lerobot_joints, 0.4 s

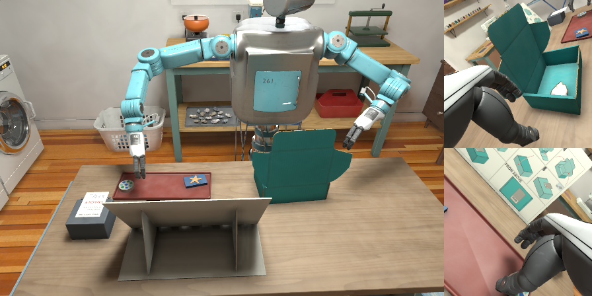R joints 24 82 -31 84 91 -38 -11, 478 -551 868, 0 0 -100, 100 8 0, 67, tips 15 6 125, 21 88 126, 4 88 125. L joints 47 57 -34 112 83 -64 -1, 481 208 965, -6 -24 -97, -74 67 -12, 60, tips 15 -9 124, 21 -84 125, 4 -84 125. Torso joints 289. Base. Camera 1404 -299 1592, -82 4 -57, 5 100 0
{"right_j1.pos": 24.3, "right_j2.pos": 82.3, "right_j3.pos": -31.3, "right_j4.pos": 84.0, "right_j5.pos": 90.8, "right_j6.pos": -37.9, "right_j7.pos": -10.8, "right_grip.pos": 70, "right_thumb_x.pos": 14.7, "right_thumb_y.pos": 5.8, "right_thumb_z.pos": 124.6, "right_index_x.pos": 21.4, "right_index_y.pos": 87.9, "right_index_z.pos": 125.8, "right_middle_x.pos": 3.9, "right_middle_y.pos": 87.8, "right_middle_z.pos": 125.3, "left_j1.pos": 46.8, "left_j2.pos": 56.6, "left_j3.pos": -33.8, "left_j4.pos": 112.1, "left_j5.pos": 83.1, "left_j6.pos": -64.2, "left_j7.pos": -0.8, "left_grip.pos": 62, "left_thumb_x.pos": 15.0, "left_thumb_y.pos": -9.2, "left_thumb_z.pos": 124.5, "left_index_x.pos": 20.7, "left_index_y.pos": -84.2, "left_index_z.pos": 125.4, "left_middle_x.pos": 4.2, "left_middle_y.pos": -84.2, "left_middle_z.pos": 125.0, "t1.pos": 288.5, "forward.pos": 0.0, "left.pos": 0.0, "turn_left.pos": 0.0}

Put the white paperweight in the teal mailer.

{"right_j1.pos": 30.8, "right_j2.pos": 72.7, "right_j3.pos": -28.3, "right_j4.pos": 62.5, "right_j5.pos": 97.2, "right_j6.pos": -45.7, "right_j7.pos": -33.2, "right_grip.pos": 70, "right_thumb_x.pos": 14.8, "right_thumb_y.pos": 5.8, "right_thumb_z.pos": 124.6, "right_index_x.pos": 21.5, "right_index_y.pos": 87.2, "right_index_z.pos": 125.8, "right_middle_x.pos": 4.0, "right_middle_y.pos": 88.2, "right_middle_z.pos": 125.3, "left_j1.pos": 46.7, "left_j2.pos": 56.7, "left_j3.pos": -33.8, "left_j4.pos": 112.2, "left_j5.pos": 83.1, "left_j6.pos": -64.2, "left_j7.pos": -0.8, "left_grip.pos": 62, "left_thumb_x.pos": 14.6, "left_thumb_y.pos": -9.6, "left_thumb_z.pos": 124.5, "left_index_x.pos": 20.6, "left_index_y.pos": -84.4, "left_index_z.pos": 125.4, "left_middle_x.pos": 4.2, "left_middle_y.pos": -84.4, "left_middle_z.pos": 125.0, "t1.pos": 288.5, "forward.pos": -0.1, "left.pos": 0.1, "turn_left.pos": 0.0}
